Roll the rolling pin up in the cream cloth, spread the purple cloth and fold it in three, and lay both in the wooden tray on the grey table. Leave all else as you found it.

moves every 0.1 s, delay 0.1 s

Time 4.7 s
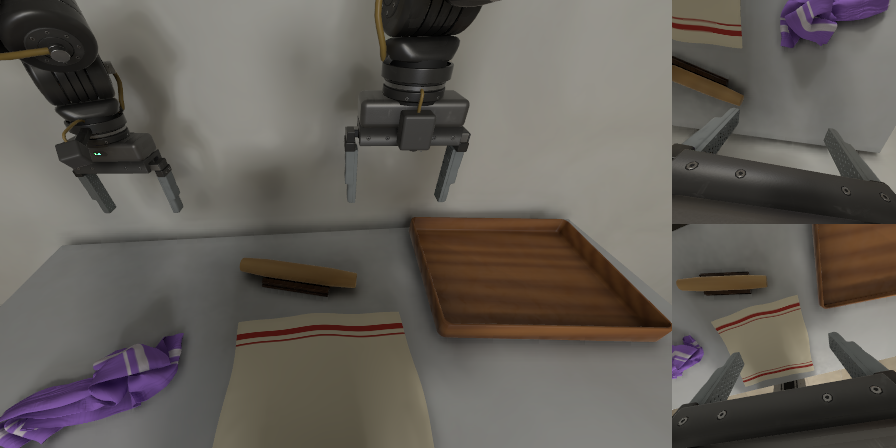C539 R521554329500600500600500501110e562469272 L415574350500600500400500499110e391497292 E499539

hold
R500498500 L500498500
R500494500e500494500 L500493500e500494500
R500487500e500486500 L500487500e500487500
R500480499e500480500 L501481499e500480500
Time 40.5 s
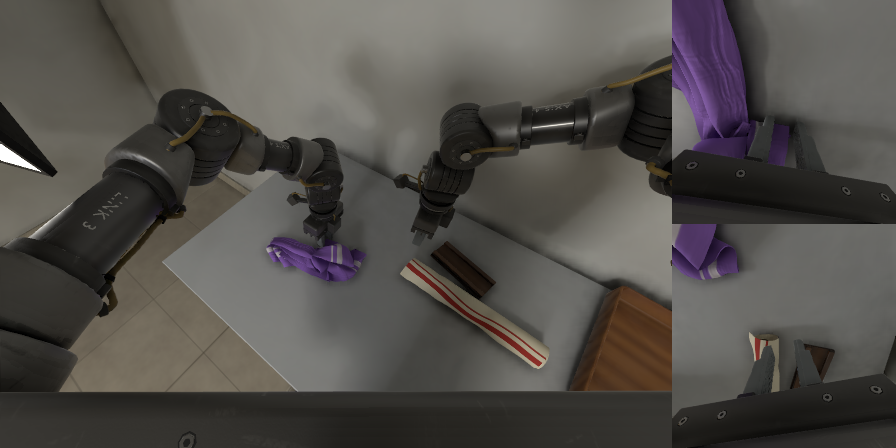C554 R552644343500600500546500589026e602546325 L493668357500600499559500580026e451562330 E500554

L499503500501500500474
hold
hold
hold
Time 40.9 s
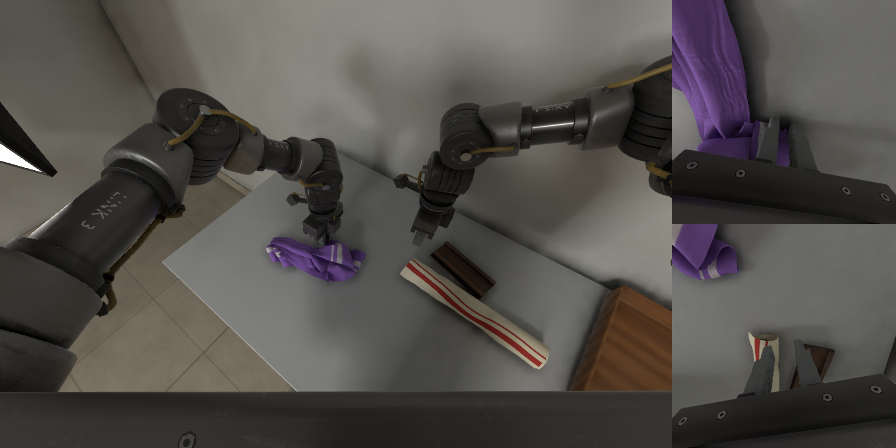C554 R552644343500600500546500589026e602546325 L493668357500600500560500580007e451561330 E500554

hold
hold
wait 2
L498491501500498500500
L496479501500497500500
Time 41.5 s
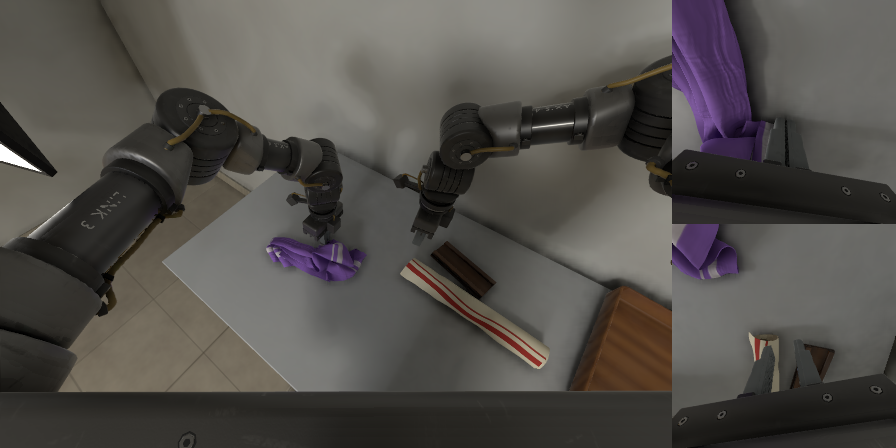C554 R552644343500600500546500589026e602546325 L493668357500600500560500580002e451561330 E500554

L491473501500494500500
R497501499 L486475500500490500500
R480506500 L480477501500487500500
R462512501 L477480501500485500500
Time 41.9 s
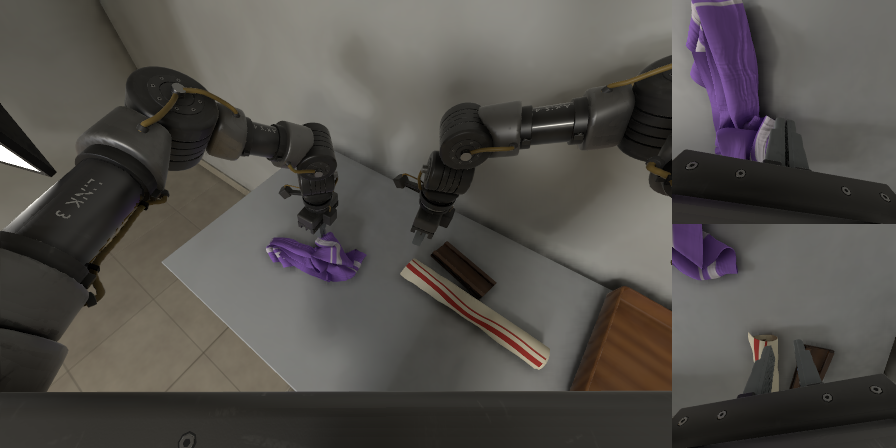C554 R552645343500600500546500589026e602547325 L489659357500600500552500585002e445554331 E500554

R453516501500499500500 L474482501500483500500
R452516501 L475485501500484500500
R453516501e455512509 L484490501500490500500
R457515500500499500500
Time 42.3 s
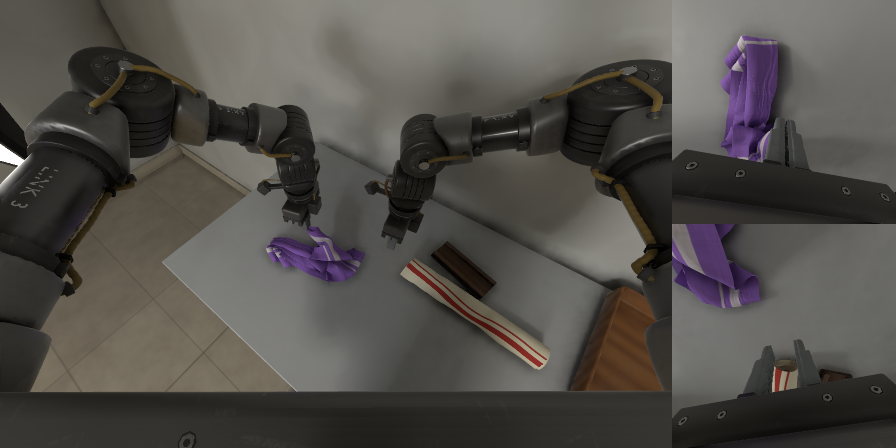C554 R535651343500600500545500589026e587553329 L480651357501600501532499595002e434550331 E500554

R473509499 L500499499499499501500
R490503500
hold
hold
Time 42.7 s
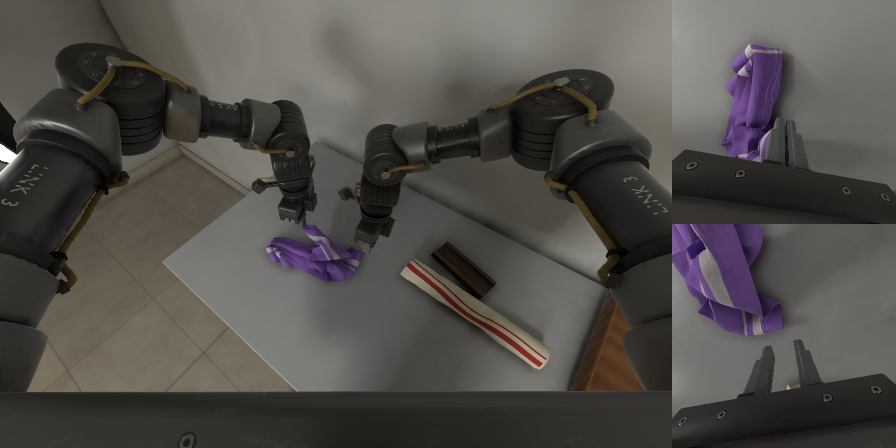C554 R522655344500600500544500590026e574556332 L478650357500600500528500596002e432549332 E500554

hold
hold
L499501500
R500499500 L499501500
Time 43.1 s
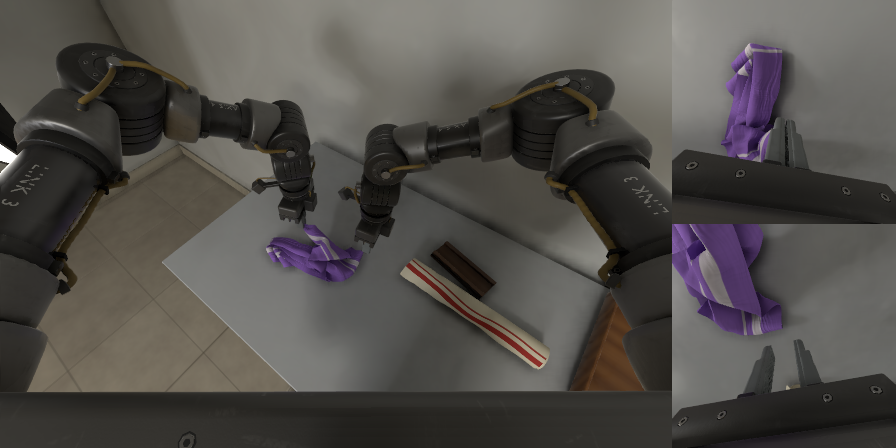C554 R522655344500600500544500590026e574556332 L478650357500600500528500596002e432549332 E500554

hold
hold
hold
R491514502500507500500
R483528505500513500500
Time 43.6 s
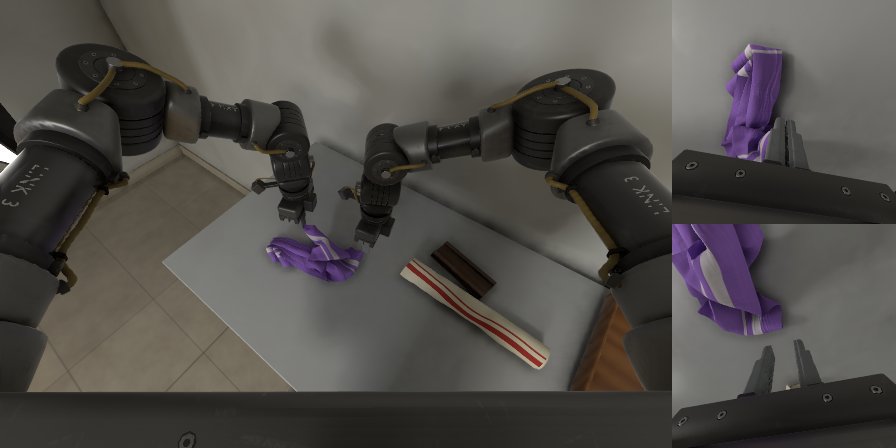C554 R522654344500600500544500590026e574556332 L478650357500600500528500596002e432549332 E500554

R485532504500510500500
R492528502501505500500
R498520500501502500500
R500511499
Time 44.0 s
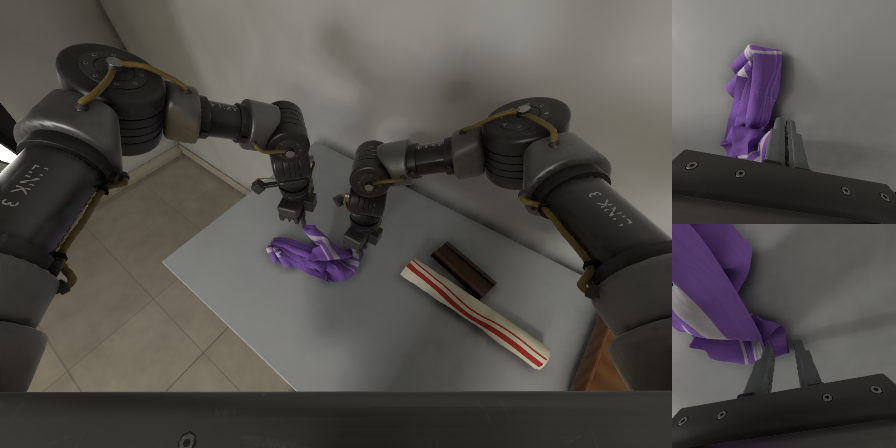C554 R517666345500600500556500583026e568566331 L478651357500600500528500596002e432549331 E500554

R501505500
hold
hold
hold
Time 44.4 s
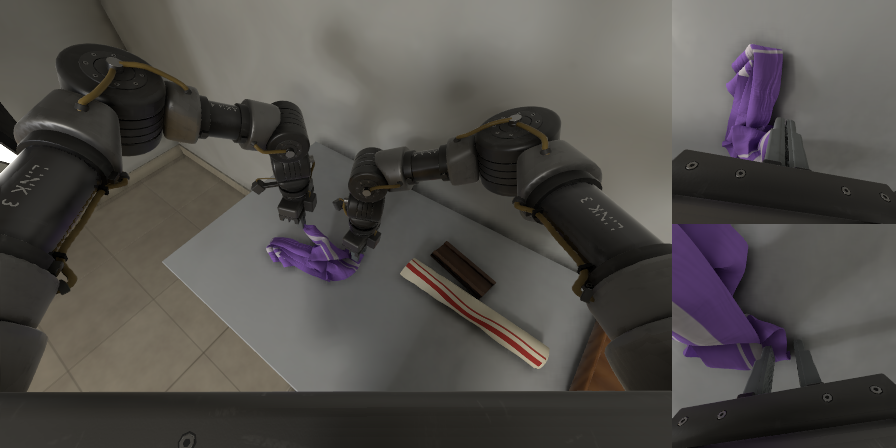C554 R517669346500600500556500583026e567568331 L478650357500600500528500596002e432549332 E500554

R501503500500500500474
hold
hold
hold
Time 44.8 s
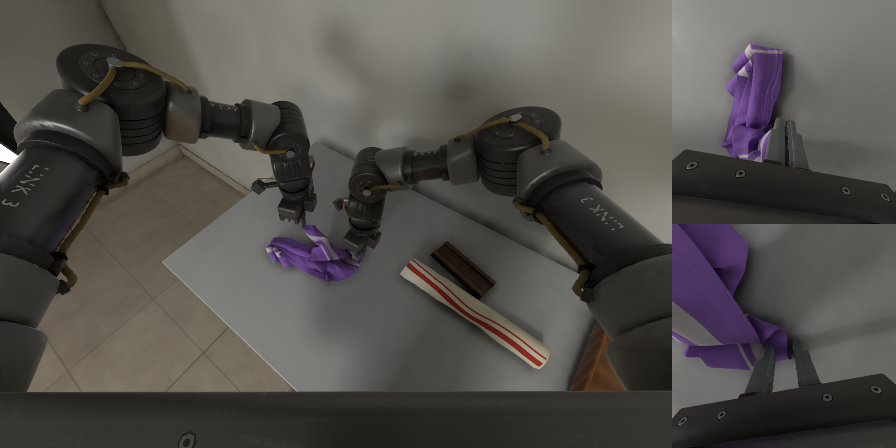C554 R517669345499600500556501583017e567568331 L478650357500600500528500596002e432549332 E500554

hold
R501503500
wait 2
R503487504501498500500 L498494504501499500500
R505471509502496500500e505474504 L496488508502498500500
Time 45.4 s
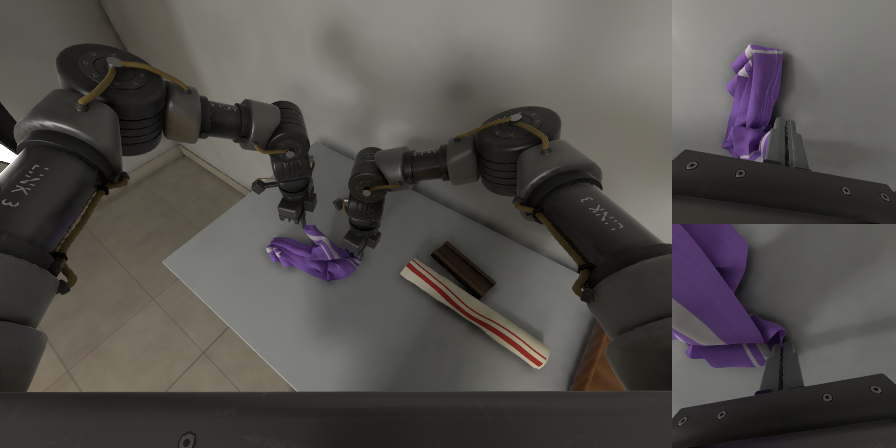C554 R517669345500600500556500583002e567568331 L478650357500600500528500596002e432549332 E500554

R509460516503493500500e509465504 L493484513503497500500
R512458521504491499500 L491482516504495500500
R513458526505490499500 L490480519505494499500
R513458529505489499500 L490479522506494499500e493484498
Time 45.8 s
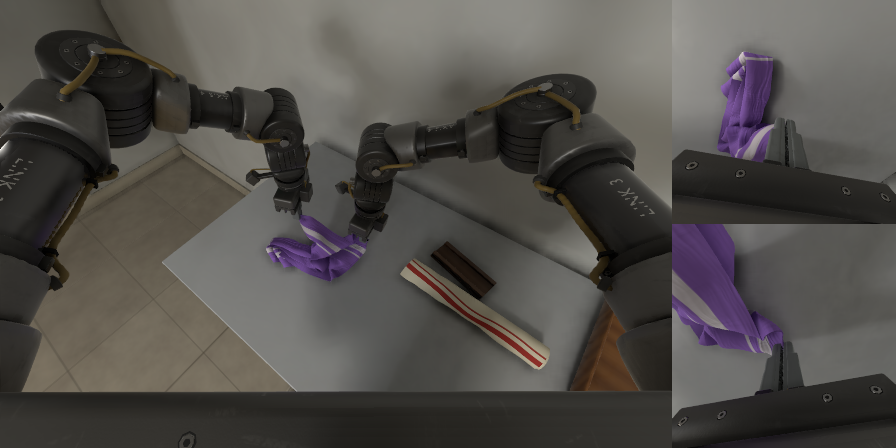C554 R520654351500600504549496587002e571556332 L475645362500600504524496597002e430545331 E500554

R512459532505488499500 L489477525506495500500
R511460533506488499500 L490475525506495500500
R509460534506488498500 L492471526506494499500
R507461535506489498500 L493468527506494499500
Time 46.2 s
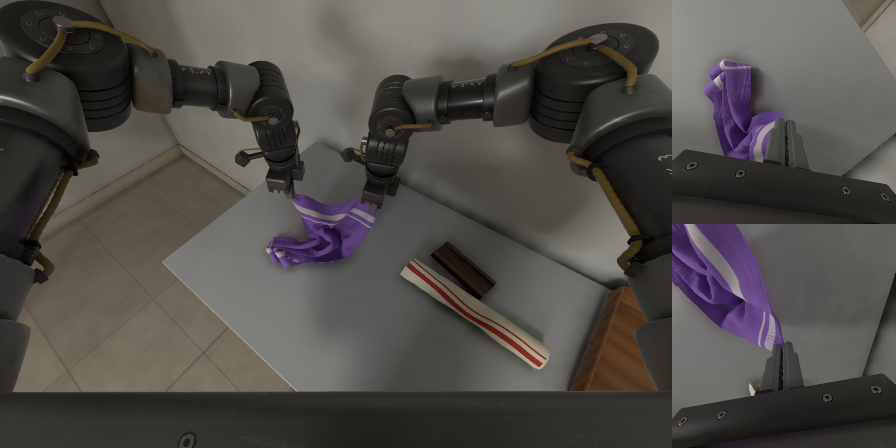C554 R525637364500599512533489594002e575542331 L471635372500599512516488598002e427538330 E500554

R504462536507489498500e494472496 L494466528506495499500
R503463537507489498500 L495465529506495499500
R502462538507490497500 L496463529507495499500
R502462539507490497500 L496462529507495499500
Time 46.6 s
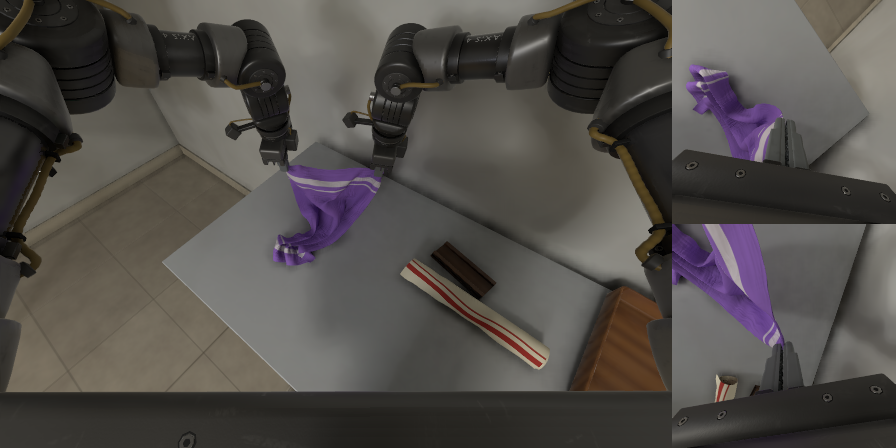C554 R528621380500598521517479596002e573531330 L468621384500598521508479598002e427532329 E500554

R502462538507490497500 L496462529506495499500
R501464535506490497500 L496464528506495499500
R501477522504494498500 L497477518
R501492508 L499492506502499500500
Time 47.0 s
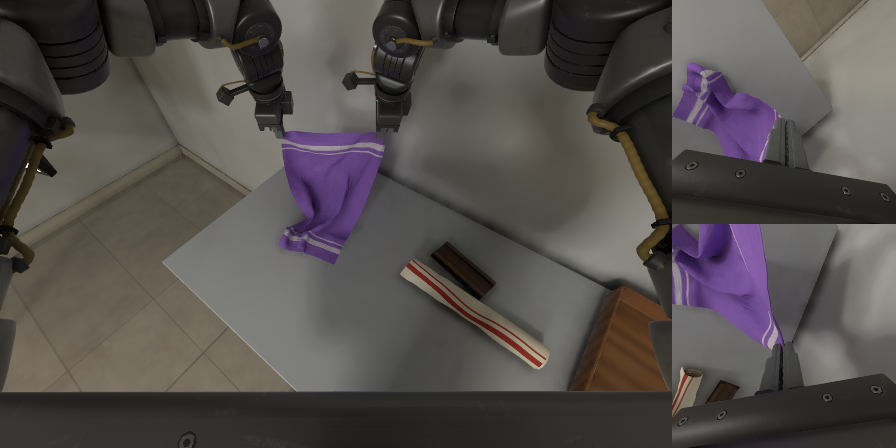C554 R528605396500596530502470596002e566524328 L466605396500596530501470596002e430525328 E500554

hold
R500500500
hold
hold
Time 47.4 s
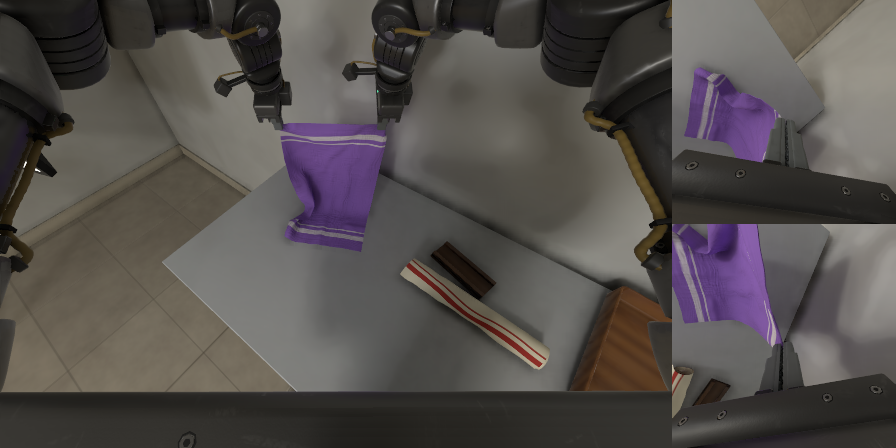C554 R528603398500595531500469595002e564524328 L466603398500595531500469595002e430524328 E500554

hold
hold
hold
hold
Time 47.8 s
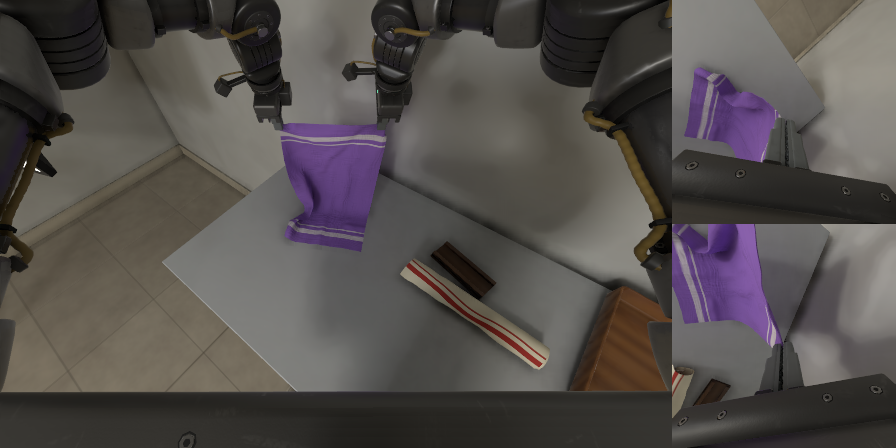C554 R528603398500595531500469595002e564524328 L466603398500595531500469595002e430524328 E500554

hold
hold
hold
hold
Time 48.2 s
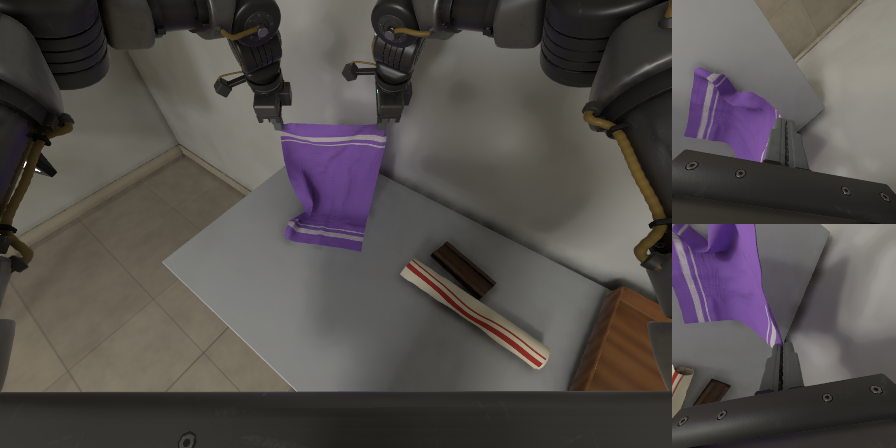C554 R528603398500595531500469595002e564524328 L466603398500595531500469595002e430524328 E500554

hold
hold
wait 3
R500477500501499501500 L500478500501500498500e498484495
R500455500502499503500 L500455500501500497500
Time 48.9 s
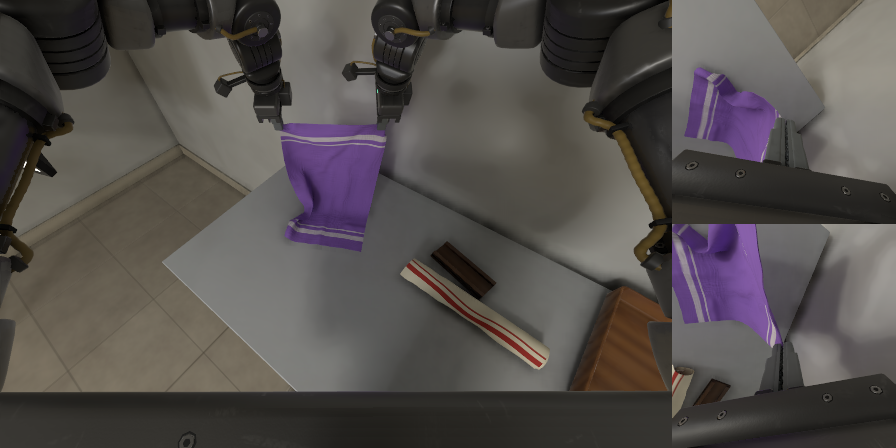C554 R528603398500595531500469595002e564524328 L466603398500595531500469595002e430524328 E500554

R500442498502499504500 L499441498502500496500
R500445497501499503500 L500444497502501497500
R500450499501500503500e497472487 L500450499502501497500
R500458501501500502500 L500458501
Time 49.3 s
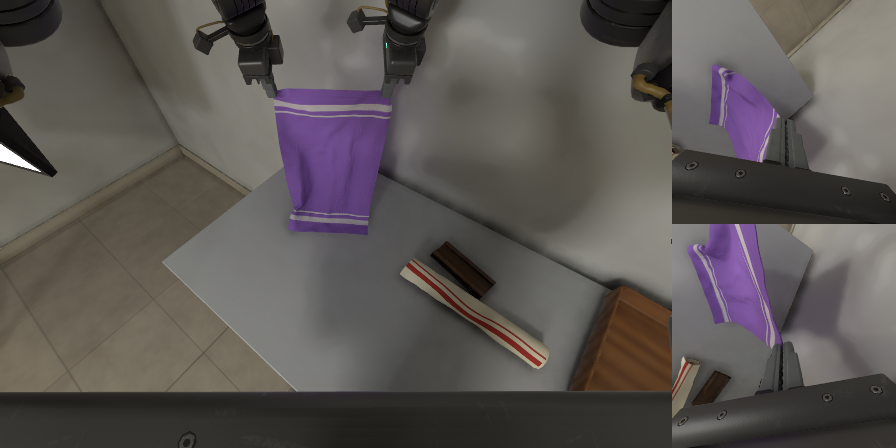C554 R528579398495594533501467594002e566513324 L466579398505594534500466594002e429512324 E500554

R500467501 L499468501
R500477500 L501477500500500499500
R500486497 L501486498
R500493494 L500494494
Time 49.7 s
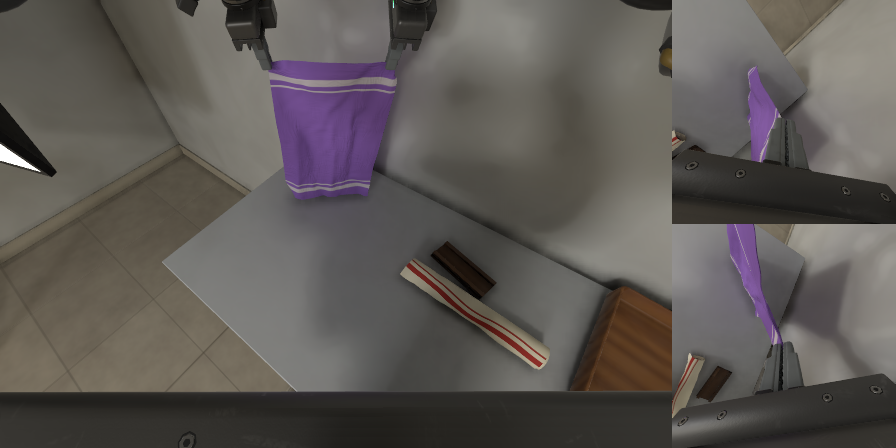C554 R528567397494594534501466594002e564505320 L466567397507594534499466594002e431505320 E500554

R500502489499500501500 L499502489499500500500
R500509483 L500508483
R501514477498499500500 L500513476498500500500
R501517471497499500500 L500517471497500500500
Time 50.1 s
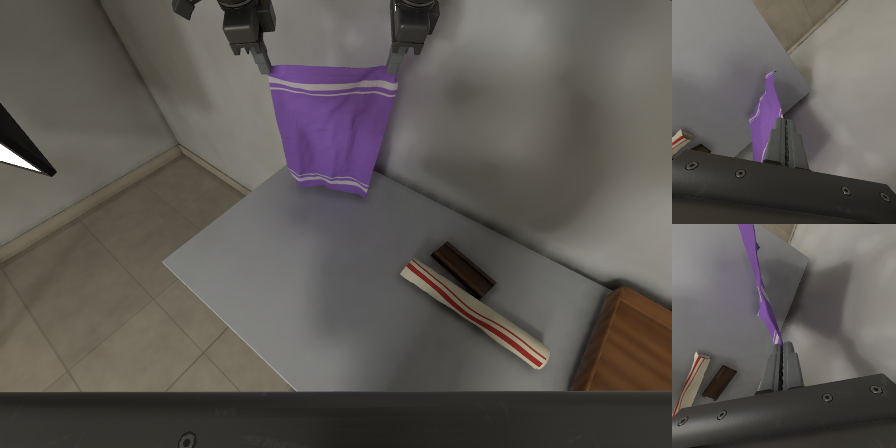C554 R528568392493594533501467594002e568503319 L466568392507594533499467594002e427504318 E500554

R500519465495500500500 L500519465495500500500e479499496
R499521460495500500500 L500521461495500500500e481494493
R500526458494500500500 L500525458495500500500e481497494
R501530458494500499500 L500530458494500501500e483505499
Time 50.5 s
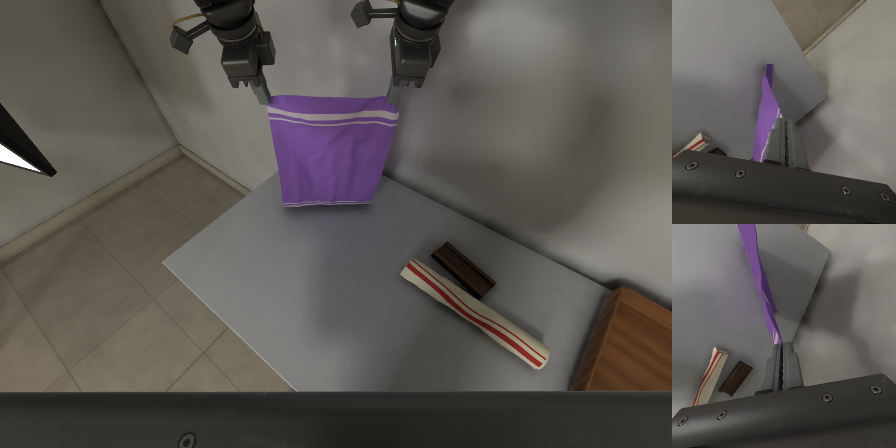C554 R528577377493596527501473596002e578504318 L466577377507596527499473596002e418504317 E500554

R500535462494499499500 L500536462494500501500e487513504
R500541464494499498500 L500541464494500501500e489517506
R500544466494500498500 L500543466494500501500e493519508
R500544466495500498500 L500543466495500502500
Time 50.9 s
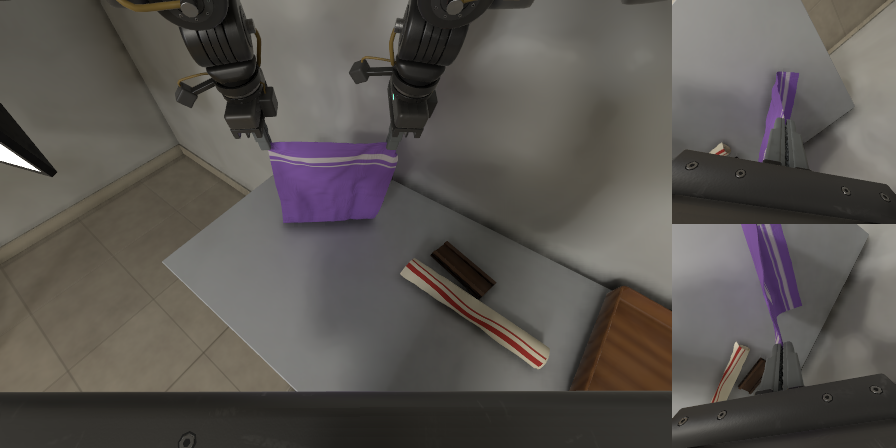C554 R528594359495598519500481598002e585512321 L466595359505598519500481598002e411510318 E500554

R500544465495500498500 L500544465495500502500
R500543465495500499500e498523509 L500543465495500502500
R500542466494500499500e497521508 L500543466494500502500
R500544466494500498500 L500544465494500502500
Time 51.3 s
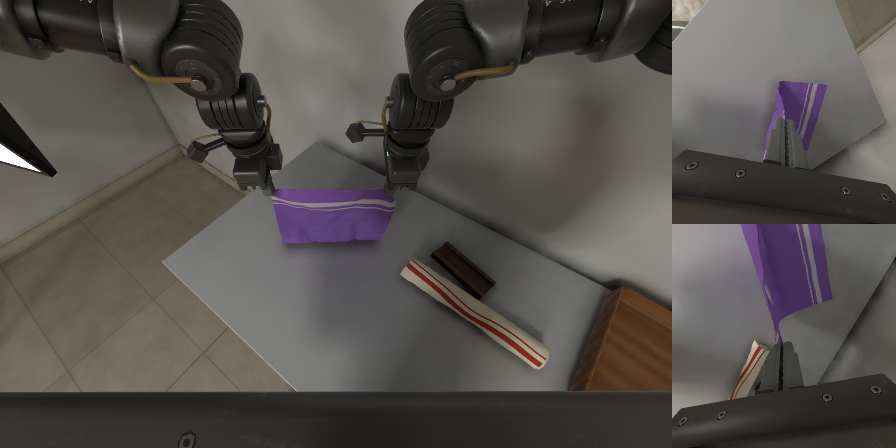C554 R528611347497599513500487599002e586519324 L466611347502599513500487599002e410517322 E500554

R500543466495500498500 L500543466495500501500
R500542465496500499500 L500542465496500501500
R500540464496500499500 L500540464496500501500
R500539462 L500538463
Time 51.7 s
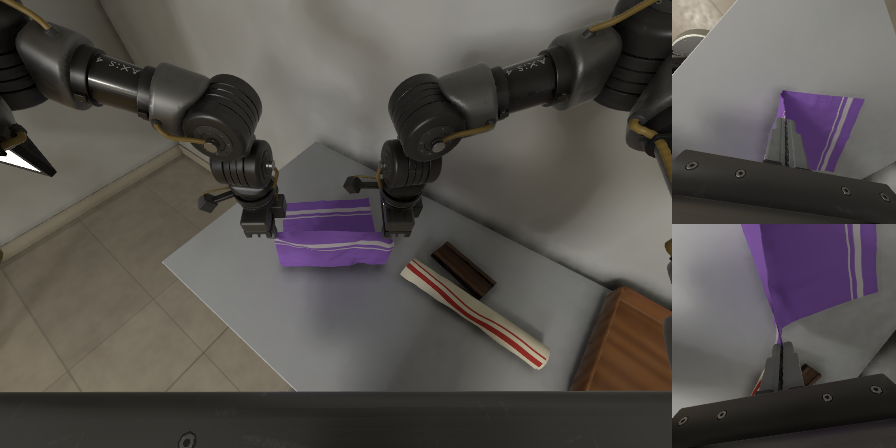C554 R528629332500600506500494600002e583531328 L466629332500600506500494600002e412529326 E500554

R500537463498499500500 L500537463498499500500
R500536462498499500500e489530505 L500537463498500500500
R500537462497500500500e487532504 L500537462498500500500
R500537462 L500537462498500500500
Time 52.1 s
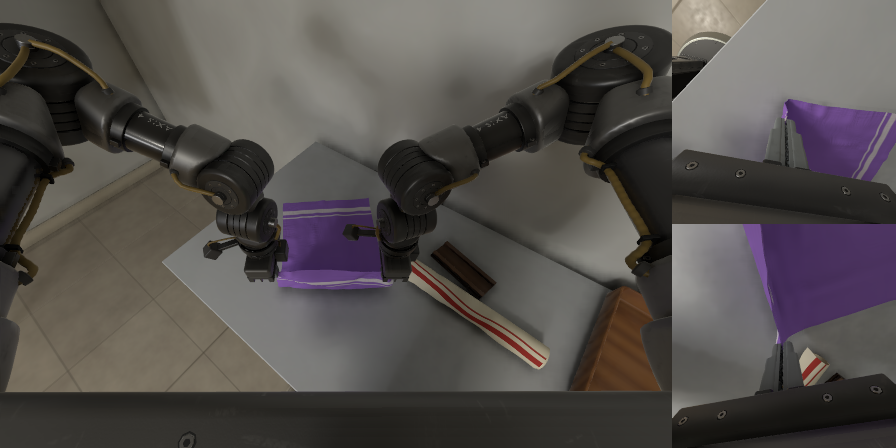C554 R528645316500600503500497600002e579544331 L466645316500600503500497600002e415543329 E500554

R500535464498500500500 L500535463498500500500
R500533464 L500533464498500500500
R501528466499500500500 L500528467
R500523468 L500523469
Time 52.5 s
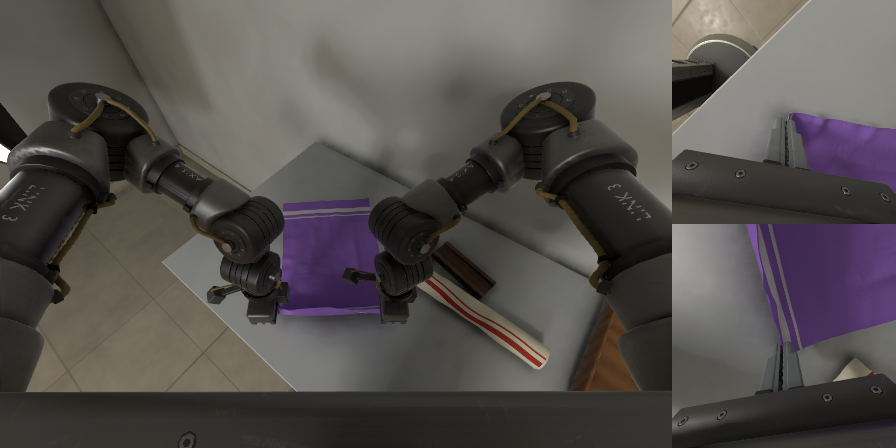C554 R528660301500600501500499600002e573560331 L466660301500600501500499600002e421559330 E500554

R500519471 L500519471
R500516474 L500516474
R500509484 L500509484499500500500
R500503494499500500500 L500503494
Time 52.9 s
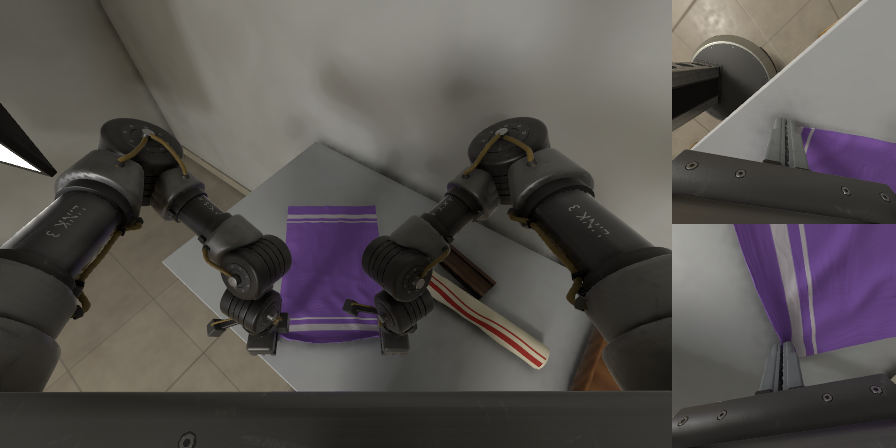C554 R528667289500600500500500600002e567572330 L466667289500600500500500600002e427572329 E500554

L500500499
hold
hold
hold
R500500495500500500518 L500500494500500500519
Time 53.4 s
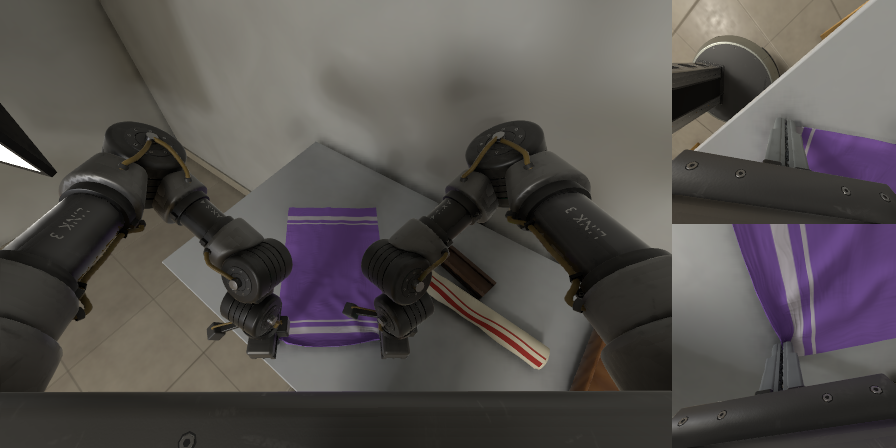C554 R528667289500600500500500600002e566573330 L466668289500600500500500600002e428573329 E500554

R500500489 L500500489
R500497485e484500499 L500497485499500501500
R500491486 L500491486
R500482495499500499500 L500482496497500502500
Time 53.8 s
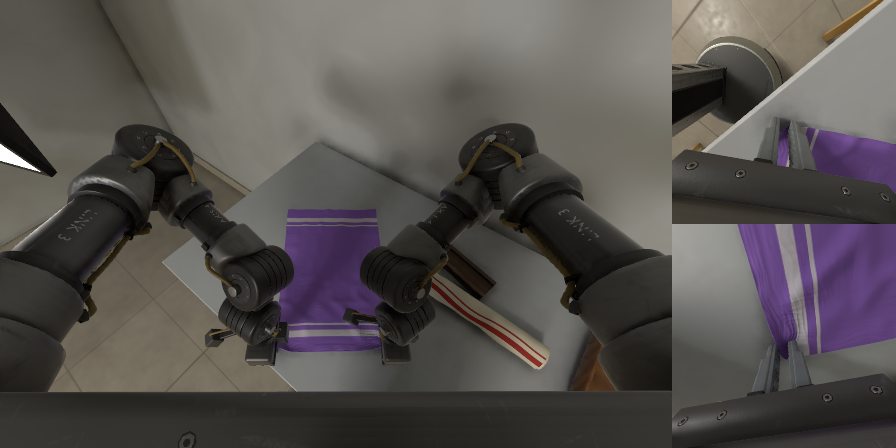C554 R528667285500600500500500600020e563573329 L466667285499600499500501600020e431574329 E500554

R500476508498500498500 L500476509496500503500e498469506
R500477526 L500476526e485463505
R500481539 L500481539e475467502
R500487548500500501500 L500487547500500499500e468474499
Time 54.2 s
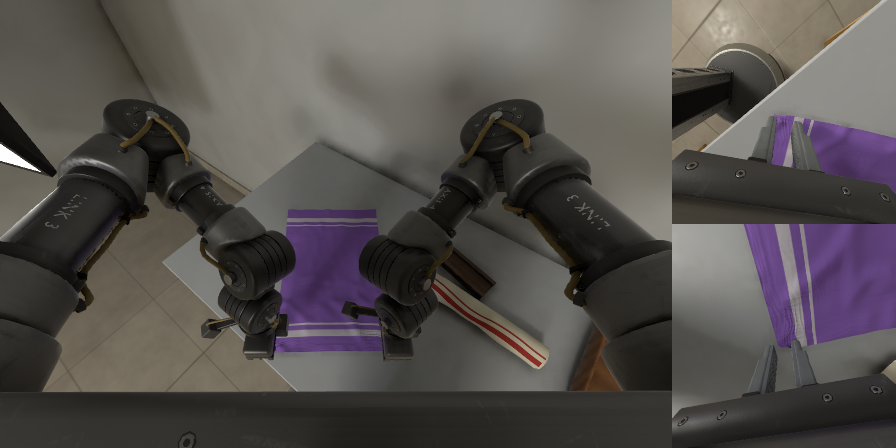C554 R528659288502600498500502600020e563564331 L466659288497600496500504600021e431564331 E500554

R500491552501500501500 L500491552502500498500
R500494554 L500494554503500498500
R499495553501500501506 L500496554503500498506
R500497553 L501498553
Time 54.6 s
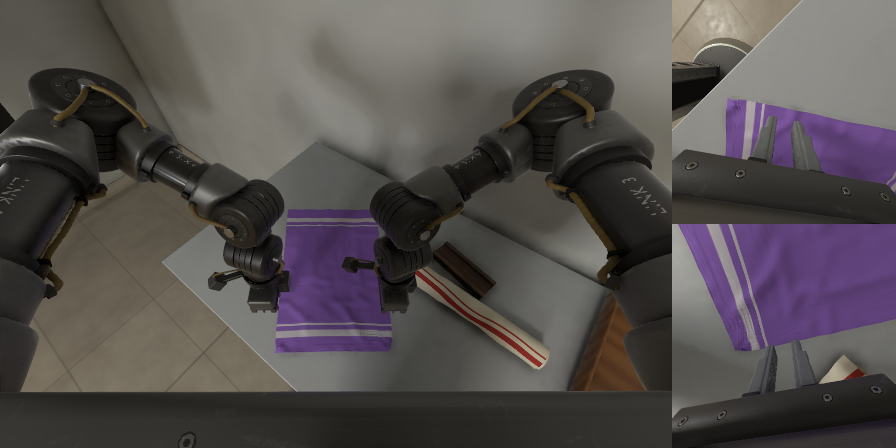C554 R528654309501600499500501600020e576555331 L466654309498600498500502600021e419554330 E500554

R500500553e506492499 L502500553502500499500e495493500
R499503553501500500500e498495501 L503502553e504495501
R498504554 L503504554
R497505552 L503505553
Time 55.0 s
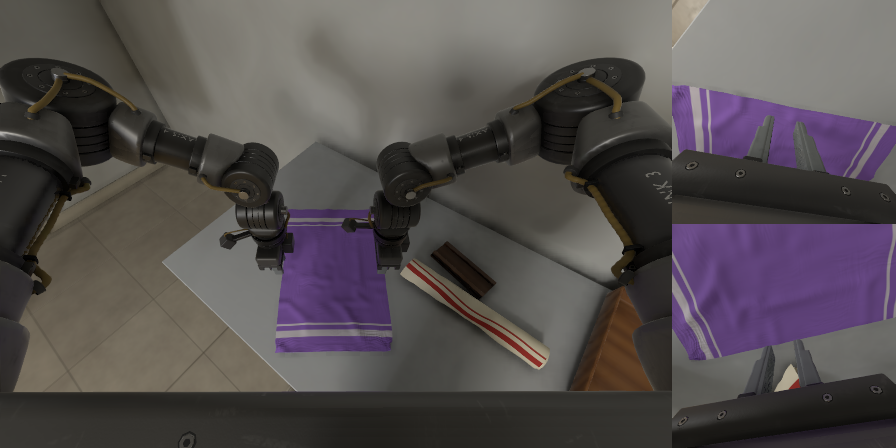C554 R528654332500600499500501600026e579552331 L467654332500600500500500600027e416552330 E500554

R498505552 L503505553
R499505553e481502502 L503504553e523503503
R499504554e475503502 L503504553e527505503
R498504554e470507500 L503504554e533507502
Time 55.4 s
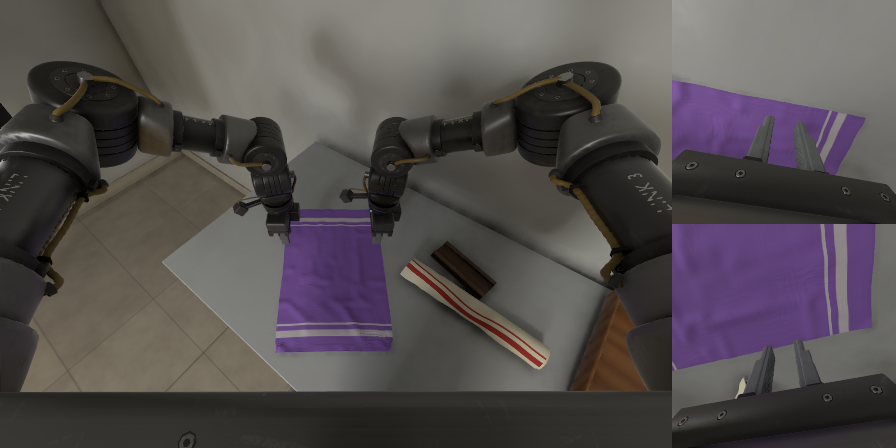C554 R527656354500600499500501600026e574554332 L468656354500600499500501600027e423553331 E500554

R498505551501501500500e465513499 L503506552
R498505546e461515498 L503505547
R499505541e456518495 L502505541
R499503534e456521492 L502502533
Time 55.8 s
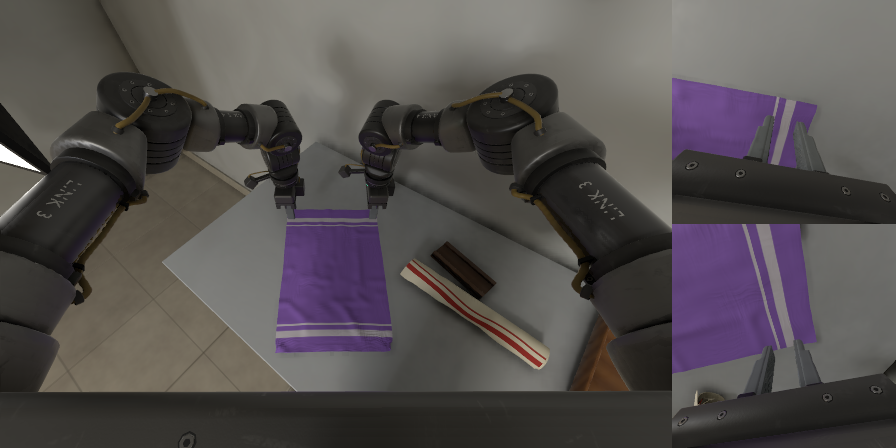C554 R527658375500600499500501600026e559558331 L469658376500600499500501600027e438558331 E500554

R498500520 L502500519
L501500506
hold
L500500500
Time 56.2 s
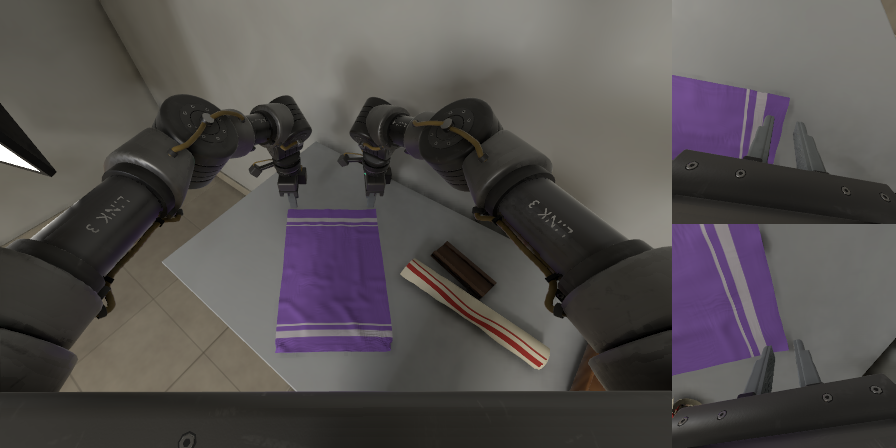C554 R526658385500600500500500600026e547564329 L470659385500600500500500600027e450563330 E500554

hold
hold
R501510498500497500500 L498510498500502500500
R501519495500495500500e498517497 L496519495500503500500
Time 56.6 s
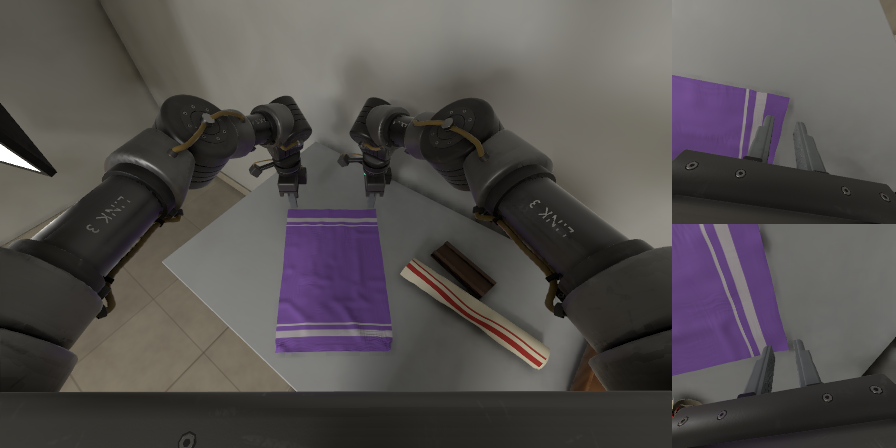C554 R526659385500600500501500600026e547564329 L470659385500600500500500600027e450564330 E500554

R501523495500496500500 L497522495500503500500
R501519498500498500500 L498519497
R500515499 L500515499500501500500
R499510499500499500500 L500510499
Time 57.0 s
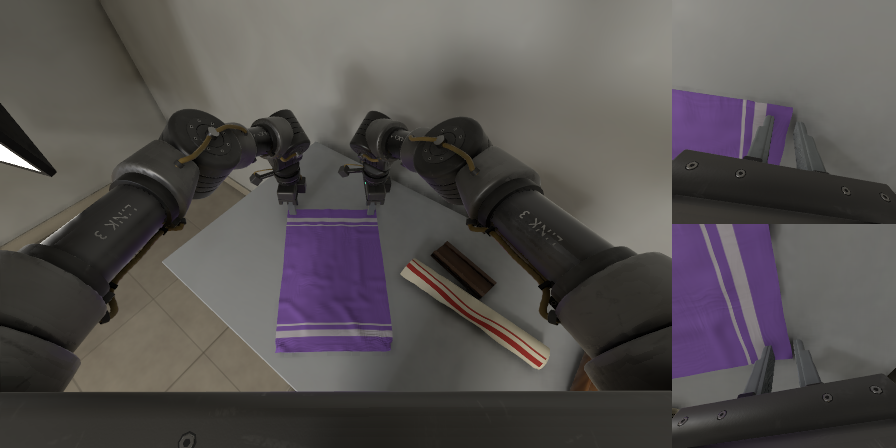C554 R527667383500600500495500600026e545571328 L469667383500600500504500600027e450569329 E500554

hold
hold
L500503500
hold
R500502500500500500474 L500503500500500500474
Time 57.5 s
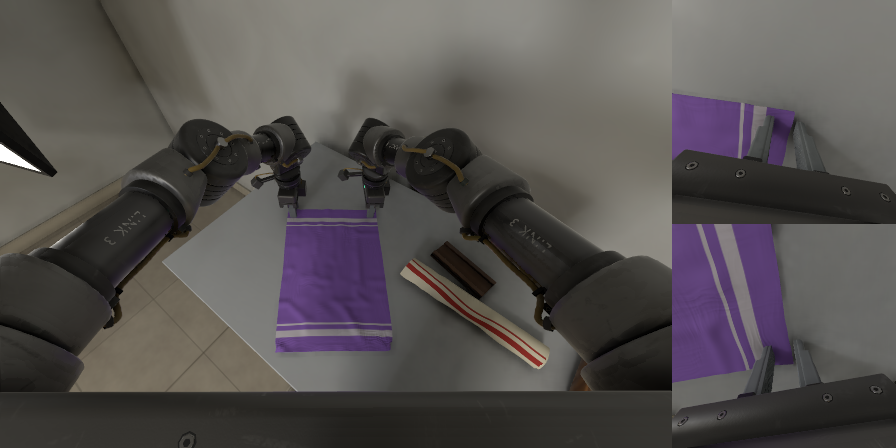C554 R527669383500600500494500600026e543574327 L469669384500600500504500600027e451571329 E500554

hold
hold
hold
hold
hold
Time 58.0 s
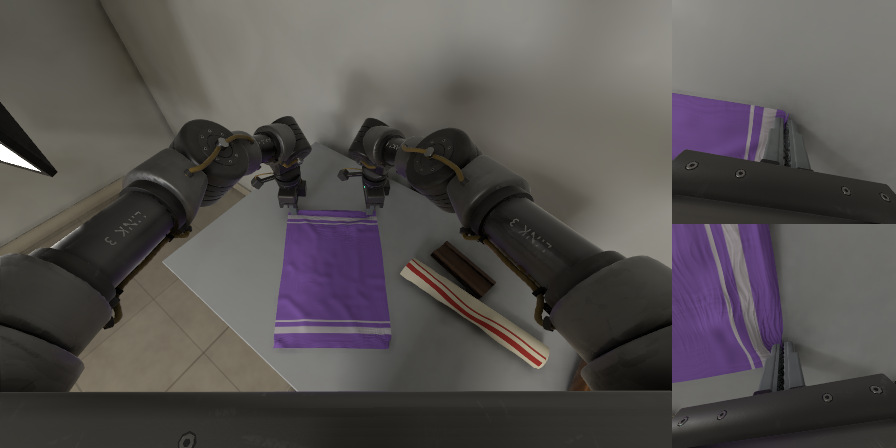C554 R526669383500600500494500600002e543574327 L469669384500600500504500600003e452572329 E500554

hold
hold
R500489494500502500500 L501489494500497500500e485489505
R499475486500504500500 L503475486500495500500e468475509
R499463479500503500500 L503464478500496500500
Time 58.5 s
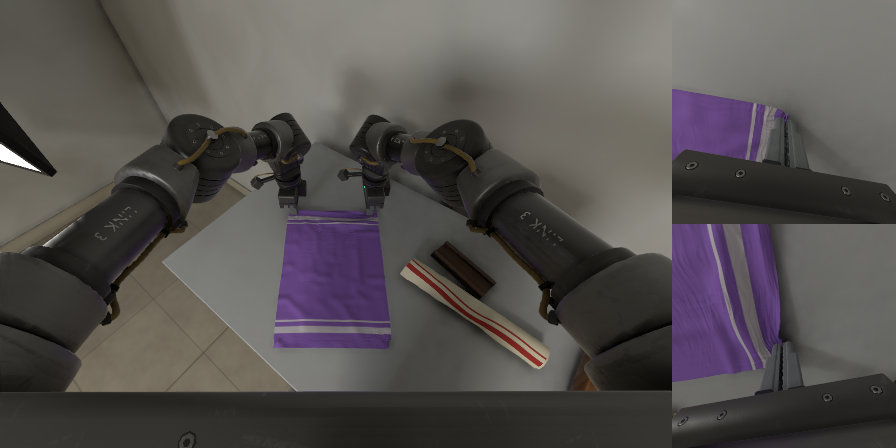C554 R526666381500600500496500600002e546571328 L469666381500600500502500600002e449570329 E500554

R499461469500502500500 L503461469
R499463462 L502463462500499499500
R500469458e537471501 L502469457e463472501
R500478454500500500500 L502478453500499500500
